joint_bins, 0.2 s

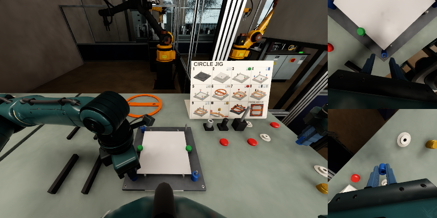R joints 120 88 -118 91 -89 92 -60, 378 -547 907, 0 -1 -100, -88 47 0, 18. L joints 87 35 -77 139 97 -99 44, 265 100 931, 0 0 -100, -86 -51 0, 41. Torso joints 322. Base. Head 0 38. Camera 115 0 1263, 79 0 -61, 0 -100 0

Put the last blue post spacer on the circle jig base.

125 120 134 149 133 129 135 0 131 144 134 116 129 124 116 95 128 128 128 128 128 128
